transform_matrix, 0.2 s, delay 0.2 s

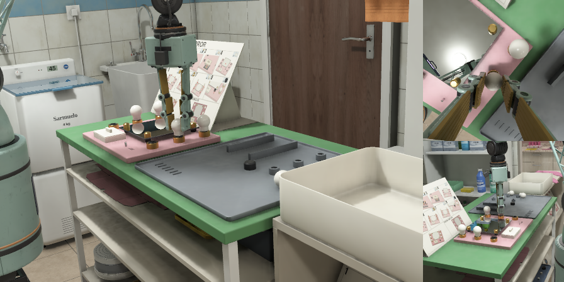R 511 -267 81, 0 0 -100, 48 -88 0, 37. Base. Camera -170 -1557 430, 50 82 -27, 84 -54 -7
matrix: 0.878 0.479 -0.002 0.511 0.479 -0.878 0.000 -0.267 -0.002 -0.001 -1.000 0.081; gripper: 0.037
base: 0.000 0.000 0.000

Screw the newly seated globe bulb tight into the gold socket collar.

matrix: 0.984 -0.180 0.003 0.512 -0.180 -0.984 -0.005 -0.267 0.003 0.004 -1.000 0.080; gripper: 0.028
